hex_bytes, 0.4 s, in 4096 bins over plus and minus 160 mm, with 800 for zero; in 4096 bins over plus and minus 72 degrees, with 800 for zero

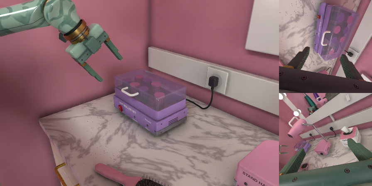R 400 122 -82, 22 21 95, 88 38 -29, 110. L -99 217 625, 51 82 26, 65 -57 50, 80. Camera 446, -1 44 90, 100 2 0

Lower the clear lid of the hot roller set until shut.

8007FF8008008008000008048087CC8147FC7F645E
